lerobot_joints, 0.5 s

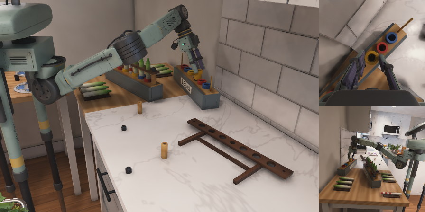R joints 18 117 -86 78 -90 100 -90, 821 175 134, 37 -23 -90, -52 -85 0, 37. Torso joints 612. Base. Camera 606 -991 512, 3 90 -44, 100 -3 1
{"j1.pos": 18.4, "j2.pos": 117.2, "j3.pos": -85.8, "j4.pos": 77.9, "j5.pos": -90.1, "j6.pos": 100.2, "j7.pos": -90.2, "grip.pos": 31, "t1.pos": 612.1, "forward.pos": 0.0, "left.pos": 0.0, "turn_left.pos": 0.0}

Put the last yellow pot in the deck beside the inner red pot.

{"j1.pos": 19.2, "j2.pos": 115.5, "j3.pos": -87.0, "j4.pos": 80.7, "j5.pos": -91.1, "j6.pos": 98.4, "j7.pos": -88.2, "grip.pos": 27, "t1.pos": 612.1, "forward.pos": -0.2, "left.pos": 0.0, "turn_left.pos": 0.0}
